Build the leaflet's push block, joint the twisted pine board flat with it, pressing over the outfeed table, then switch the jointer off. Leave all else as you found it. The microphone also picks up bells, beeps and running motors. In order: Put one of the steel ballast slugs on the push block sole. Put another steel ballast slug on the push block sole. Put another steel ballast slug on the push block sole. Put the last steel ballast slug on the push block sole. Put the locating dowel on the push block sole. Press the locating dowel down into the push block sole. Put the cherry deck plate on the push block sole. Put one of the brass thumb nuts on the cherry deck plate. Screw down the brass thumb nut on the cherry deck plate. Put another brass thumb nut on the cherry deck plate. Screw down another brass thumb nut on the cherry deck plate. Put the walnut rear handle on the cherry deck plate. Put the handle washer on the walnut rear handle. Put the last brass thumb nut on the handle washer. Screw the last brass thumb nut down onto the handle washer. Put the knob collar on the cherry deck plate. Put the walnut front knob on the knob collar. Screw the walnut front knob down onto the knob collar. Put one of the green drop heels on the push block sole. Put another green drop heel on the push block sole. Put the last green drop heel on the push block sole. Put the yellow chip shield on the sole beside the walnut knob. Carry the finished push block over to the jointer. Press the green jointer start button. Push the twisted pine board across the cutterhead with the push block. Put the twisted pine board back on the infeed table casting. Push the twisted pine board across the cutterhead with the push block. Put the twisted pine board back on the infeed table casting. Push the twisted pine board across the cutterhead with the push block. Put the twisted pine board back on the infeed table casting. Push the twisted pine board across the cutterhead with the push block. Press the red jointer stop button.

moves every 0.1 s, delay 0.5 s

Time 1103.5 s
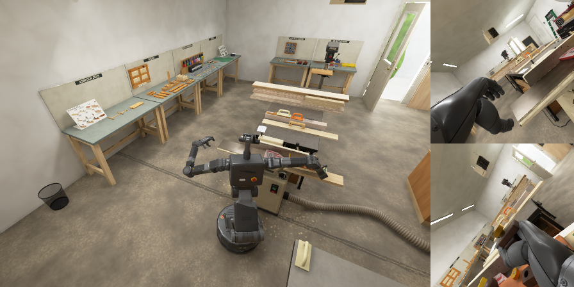C536 R730819624429487569570494571000t515548619i521551624m504545621r487549622l471555608e695775557 L485816684544578544445562444058t515490624i521417625m504417625r488416621l472415610e432827583

hold
hold
hold
hold
Rl503500500
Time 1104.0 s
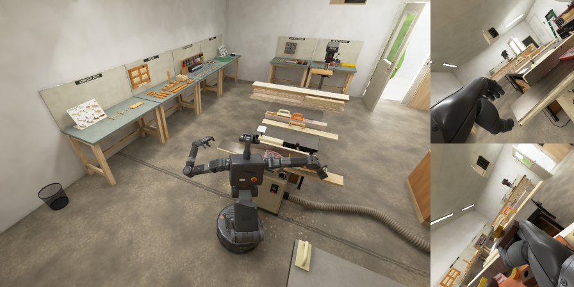C536 R730819624429487569571494571000t515548619i521551624m504545621r487549622l471555608e695775557 L485816684544578544445562444058t515490624i521417625m504417625r488416621l472415610e432826583

hold
hold
Rt509537473l501501500
hold
hold
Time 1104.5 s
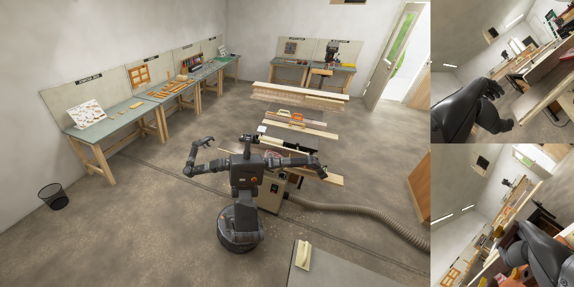C536 R730819624429487569571494571000t515548619i521551624m504545621r487549622l471555608e695775557 L485816684544578544445562444058t515490624i521417625m504417625r488416621l472415610e432826583

Rl502500500
hold
hold
hold
hold
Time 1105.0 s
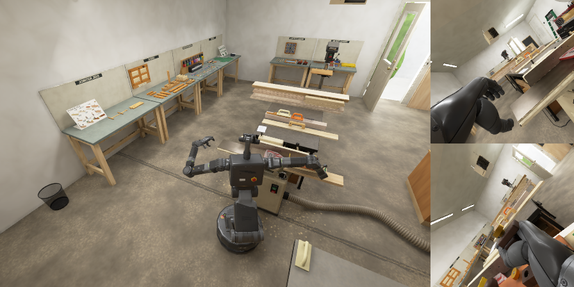C536 R730819624429487569571494571000t515548619i521551624m504545621r487549622l471555608e695775557 L485816684544578544445562444058t515490624i521417625m504417625r488416621l472415610e432826583

Rt510537473i497473483
hold
hold
hold
hold
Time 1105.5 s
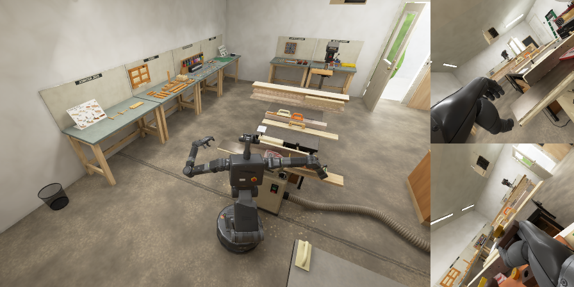C536 R730819624429487569571494571000t515548619i521551624m504545621r487549622l471555609e695775557 L485816684544578544445562444058t515490624i521417625m504417625r488416621l472415610e432826583

hold
hold
hold
hold
hold
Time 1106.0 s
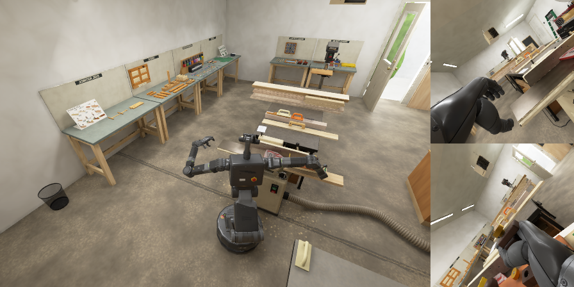C536 R730819624429487569571494571000t515548619i521551624m504545621r487549622l471555609e695775557 L485816684544578544445562444058t515490624i521417625m504417625r488416621l472415610e432826583

hold
hold
hold
hold
hold
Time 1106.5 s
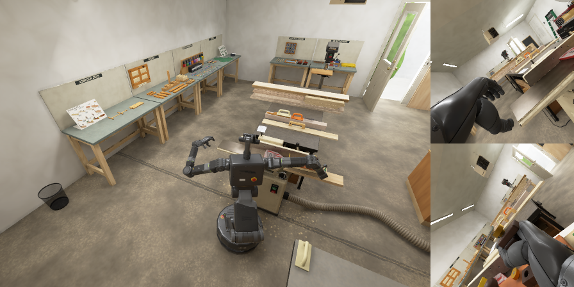C536 R730819624429487569571494571000t515548619i521551624m504545621r487549622l471555609e695775557 L485816684544578544445562444058t515490624i521417625m504417625r488416621l472415610e432826583

hold
hold
hold
Ri497472483
hold
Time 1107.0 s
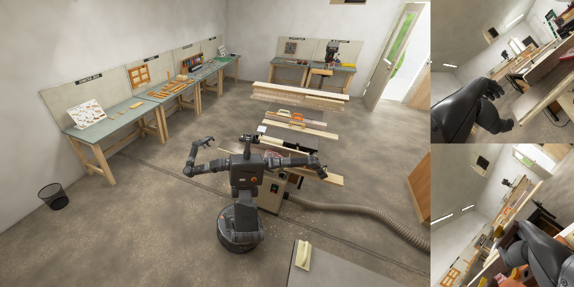C536 R730819624429487569571494571000t515548619i521551624m504545621r487549622l471555609e695775557 L485816684544578544445562444058t515490624i521417625m504417625r488416621l472415610e432826583

hold
hold
hold
hold
hold
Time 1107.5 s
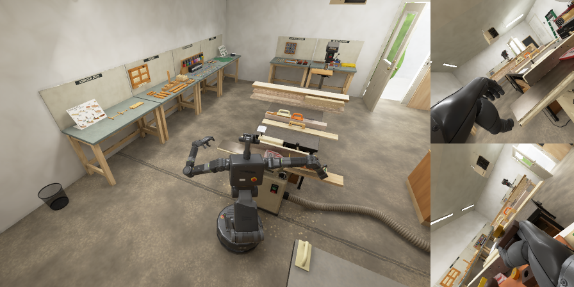C536 R730819624429487569571494571000t515548619i521551624m504545621r487549622l471555609e695775557 L485816684544578544445562444058t515490624i521417625m504417625r488416621l472415610e432826583

hold
hold
Rl502501500
hold
hold
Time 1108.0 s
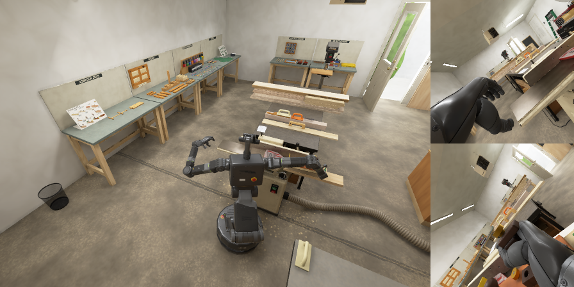C536 R730819624429487569571494571000t515548619i521551624m504545621r487549622l471555609e695775557 L485816684544578544445562444058t515490624i521417625m504417625r488416621l472415610e432826583

hold
hold
hold
hold
hold
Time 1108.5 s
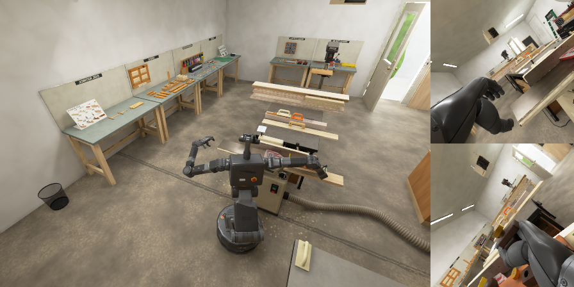C536 R730819624429487569571494571000t515548619i521551624m504545621r487549622l471556609e695775557 L485816684544578544445562444058t515490624i521417625m504417625r488416621l472415610e432826583

hold
hold
hold
hold
Rt511537473
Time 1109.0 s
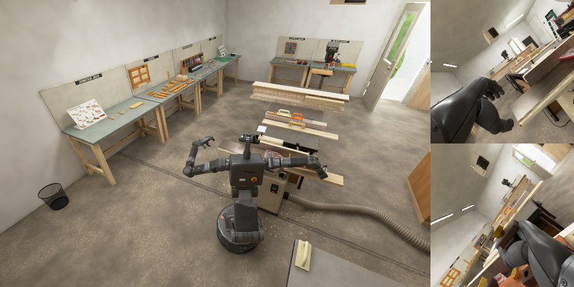C536 R730819624429487569571494571000t515548619i521551624m504545621r487549622l471556609e695775557 L485816684544578544445562444058t515490624i521417625m504417625r488416621l472415610e432826583

hold
hold
hold
hold
Rl501501500
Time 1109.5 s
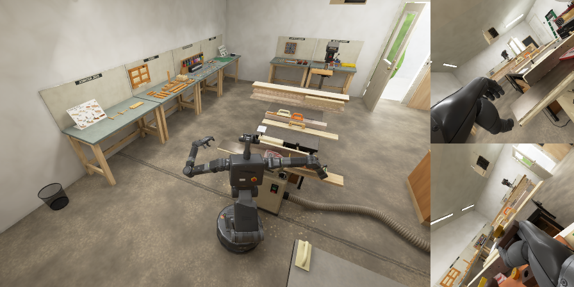C536 R730819624429487569571494571000t515548619i521551624m504545621r487549622l471556609e695775557 L485816684544578544445562444058t515490624i521417625m504417625r488416621l472415610e432826583

Ri497472482
hold
hold
Rl502500500
hold
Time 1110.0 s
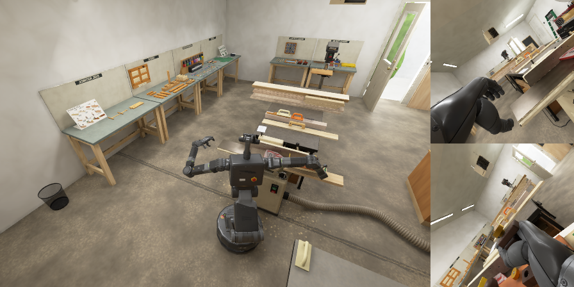C536 R730819624429487569571494571000t515548619i521551624m504544621r487549622l471556609e695775557 L485816684544578544445562444058t515490624i521417625m504417625r488416621l472415610e432826583

Rl503500500
hold
hold
Rl501501500
hold
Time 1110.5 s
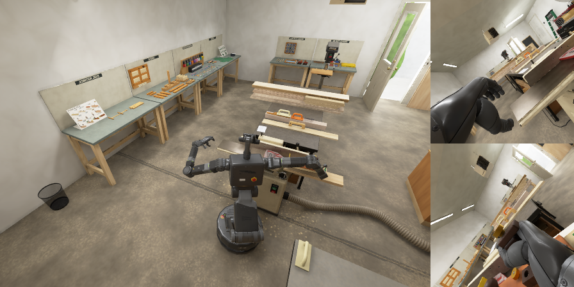C536 R730819624429487569571494571000t515548619i521551624m504544621r487549622l471557609e695775557 L485816684544578544445562444058t515490624i521417625m504417625r488416621l472415610e432826583

hold
Rl502500500
hold
hold
hold
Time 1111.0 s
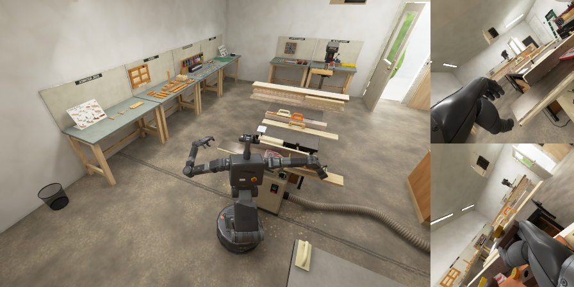C536 R730819624429487569571494571000t515548619i521551624m504544621r487549622l471557609e695775557 L485816684544578544445562444058t515490624i521417625m504417625r488416621l472415610e432826583

hold
hold
hold
hold
hold
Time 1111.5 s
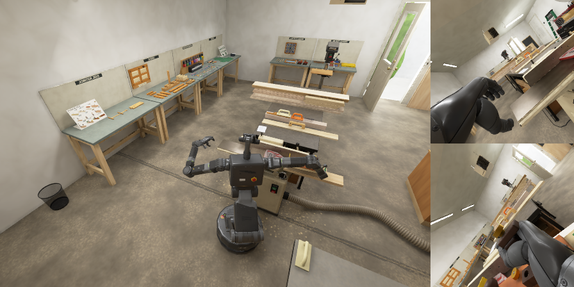C536 R730819624429487569571494571000t515548619i521551624m504544621r487549622l471557609e695775557 L485816684544578544445562444058t515490624i521417625m504417625r488416621l472415610e432826583

hold
Rt511537472
hold
hold
hold
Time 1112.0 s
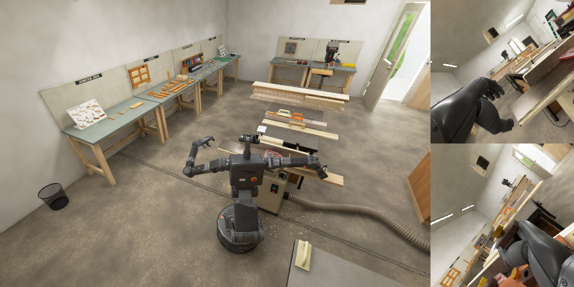C536 R730819624429487569571494571000t515548619i521551624m504544621r487549622l471557609e695775557 L485816684544578544445562444058t515490624i521417625m504417625r488416621l472415610e432826583

hold
hold
R498502500501501501500
R497508500502502502500i497471482
R496514501503503502500
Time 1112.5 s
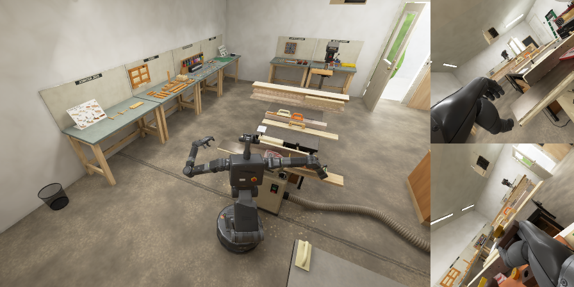C536 R730819624429487569571494571000t515548619i521551624m504544621r487549622l471557609e695775557 L485816684544578544445562444058t515490624i521417625m504417625r488416621l472415610e432826583

R496514501503503502500
R497512501
R498506500501500501500
R498502500
hold
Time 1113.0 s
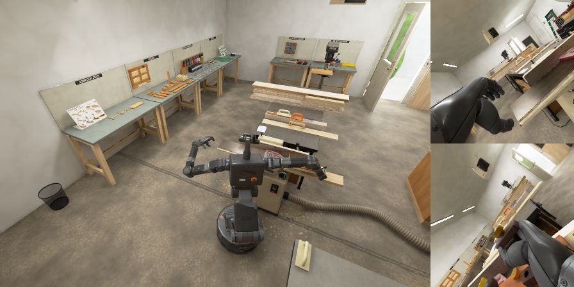C536 R730822624431484570572493569000t515548619i521551624m504544621r487549622l471557609e696777558 L485816684544578544445562444058t515490624i521417625m504417625r488416621l472415610e432826583

Rt511538472r500499500
hold
Ri497470481m501494497
hold
hold
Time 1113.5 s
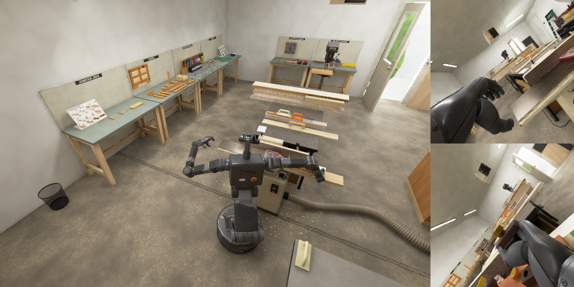C536 R729827624432482571573490568000t515548619i521551624m504544621r487549622l472557609e697782561 L485816684544578544445562444058t515490624i521417625m504417625r488416621l472415610e432826583

hold
hold
hold
hold
R500501505
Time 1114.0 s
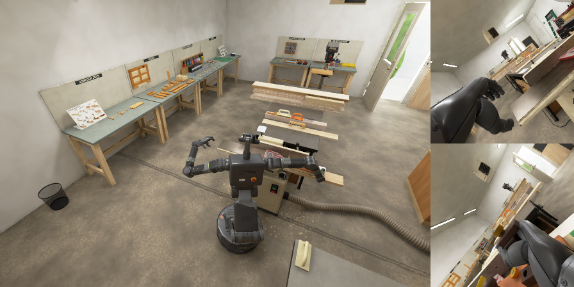C536 R729827624432482571573490568000t515548619i521551624m504543621r487548622l472557609e698782561 L485816684544578544445562444058t515490624i521417625m504417625r488416621l472415610e432826583

R502504509
R506506516i497469481r500499500l500500501
R510507523
R513508530
R515508533501500503500t511538472i497468480l500498500
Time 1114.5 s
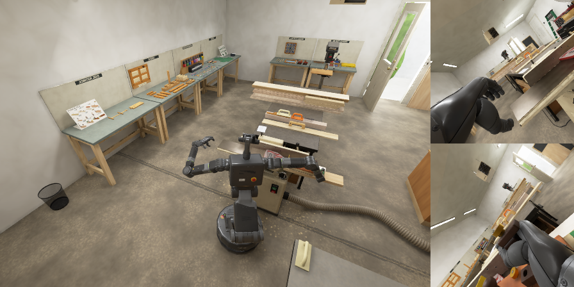C536 R729827624432483571573490568000t515548619i521551624m504543621r487548622l472557609e698782561 L485816684544578544445562444058t515490624i521417625m504417625r488416621l472415610e432826583

R515508533m501495497
R514508532t507538473i497472483l501496499
R510509532502500504500
R504509530i497471483l501497499
R494509526
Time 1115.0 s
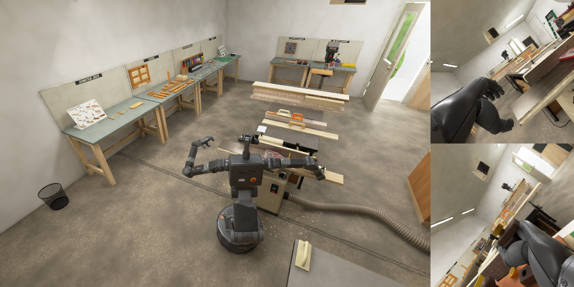C536 R733828631432485572574491567000t516549619i521551625m504542620r487547622l472557610e698785565 L484816684544578544446562444058t515490624i521417625m504417625r488416621l472415610e432826584

R484509522
R474509522
R468509523
R464509523
R464509521l500499500
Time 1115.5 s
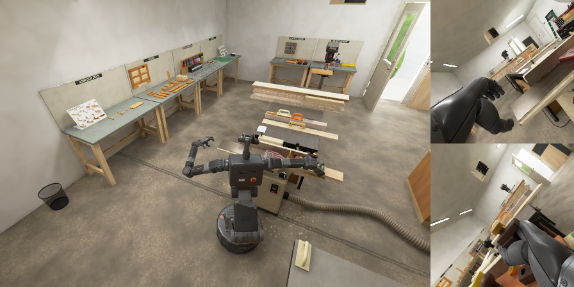C536 R739828644434487574575490565000t516549619i522552625m505542620r487547622l473553608e699791571 L484816684544578544446562444058t515490624i521417625m504417625r488416621l472415610e432826584

R464509520
R465509519
R465509519
R464510520i496469482l500499500
R463510520
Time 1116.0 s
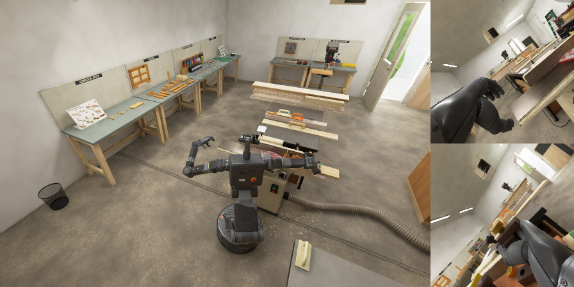C536 R730829651433488573574488566000t516550619i522553625m505542620r487547622l473553608e699788569 L485816684544578544445562444058t515490624i521417625m504417625r488416621l472415610e432826584

R462509520m500495497
R462509520t507536472l500499500
R463509519
R464509518
R466509517l500499500
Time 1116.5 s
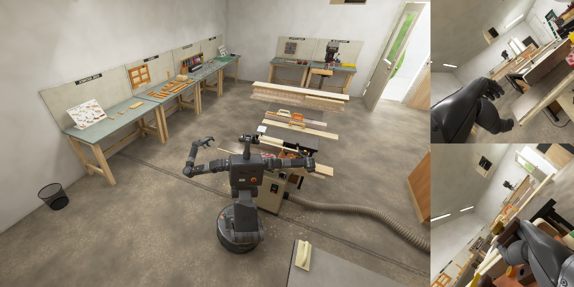C536 R718829657432489573574488566000t516551619i522553626m505542620r487547622l473552608e699786566 L485816684544578544445562444058t515490624i521417625m504417625r488416621l472415610e432826584

R471509515
R477510512l500499500
R483510509l500499500
hold
Rl500499500
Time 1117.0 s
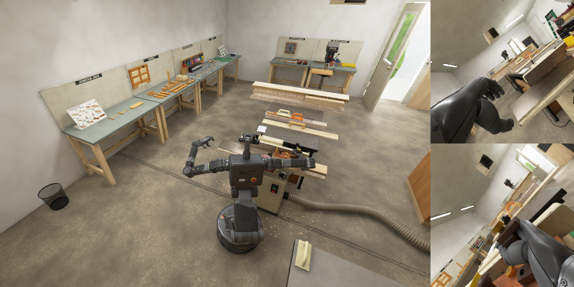C536 R705829664432489573574488567000t516551619i522552626m505539618r487547622l473551609e698785565 L485816684544578544445562444058t515490624i521417625m504417625r488416621l472415610e432826584

Rl500498500
hold
hold
Rl500498499
hold
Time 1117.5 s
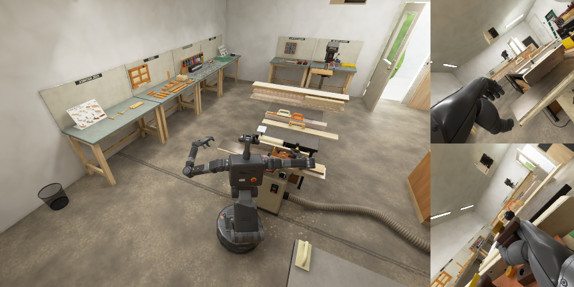C536 R701829666432490573574488567000t516551619i522552626m505539618r487547622l473550609e698786566 L485816684544578544445562444058t515490624i521417625m504417625r488416621l472415610e432826584

hold
hold
hold
R488509507
R485509508
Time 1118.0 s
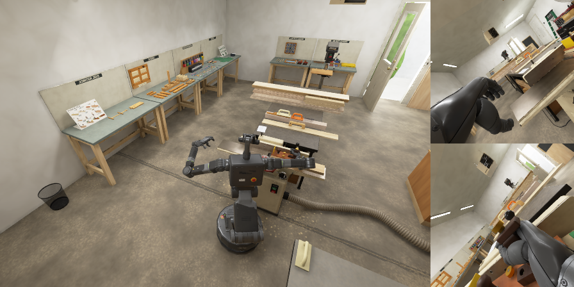C536 R701829666432490573574488567000t516551619i522552625m505539618r487547622l473548609e699786566 L485816684544578544445562444058t515490624i521417625m504417625r488416621l472415610e432826584

R481509510
R475509513
R471509515
R467509517
R467509517
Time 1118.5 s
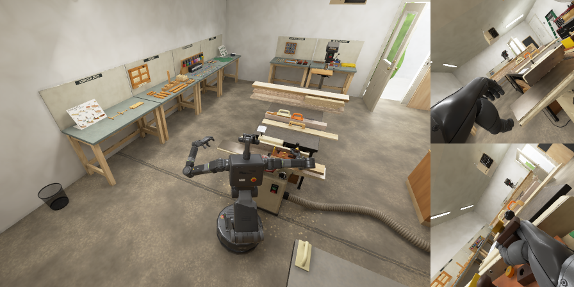C536 R701829666432490573574488567000t516551619i522552625m505539618r487547622l473547608e699786566 L485816684544578544445562444058t515490624i521417625m504417625r488416621l472415610e432826584

R467509517
R468509517
R467509517
R466509517
R465509518
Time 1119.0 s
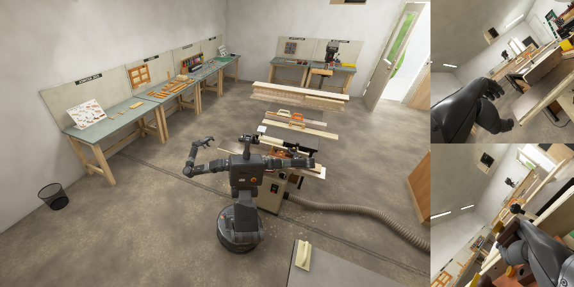C536 R693829670432489573574488567000t516551619i522552625m505539618r487547622l473547608e699786567 L485816684544578544445562444058t515490624i521417625m504417625r488416621l472415610e432826584

R465509518
R465509518
R466509518
R466509518
R465509518
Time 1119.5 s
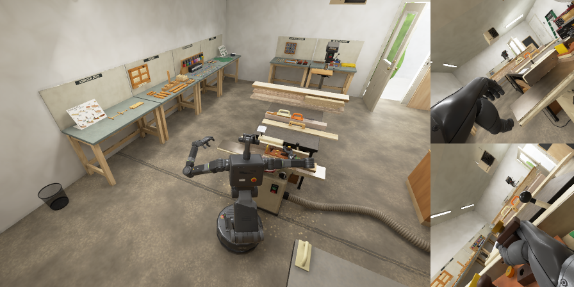C536 R683829676433490573574488566000t516551619i522552625m505539618r487547622l473547608e699789569 L485816684544578544445562444058t515490624i521417625m504417625r488416621l472415610e432826584

R465509518
R465509518
R466509518
R466509517
R466509517
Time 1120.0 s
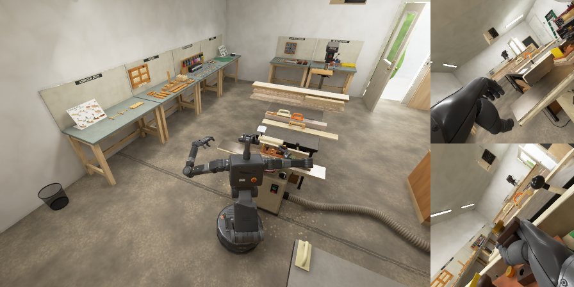C536 R671829681433489573574488566000t516551619i522552625m505539618r487547622l473547608e699792574 L485816683544578544445562444058t515490624i521417625m504417625r488416621l472415610e432826584

R466509518
R466509517
R467509517
R467509517
R468509517
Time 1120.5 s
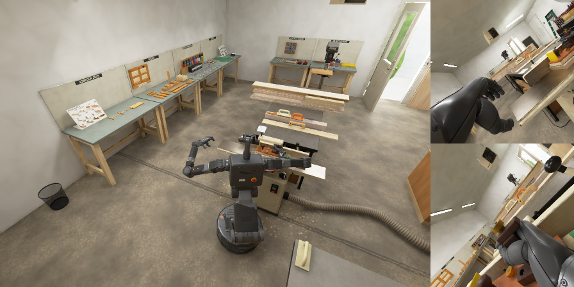C536 R660829687433489573574488566000t516551619i522552625m505539618r487547622l473547608e699796580 L485816683544578544445562444058t515490624i521417625m504417625r488416621l472415610e432826584

R466509518
R466509518
R466509518
R467510517
R468510517
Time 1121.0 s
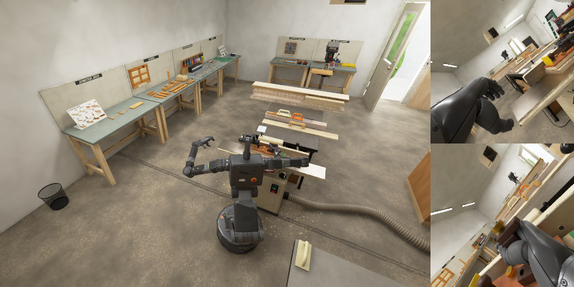C536 R649829693433489573574488566000t516551619i522552625m505539618r487547622l473547608e698801587 L485816683544578544445562444058t515490624i521417625m504417625r488416621l472415610e432826584

R467509517
R466509518
R466509518
R467510517
R467510517
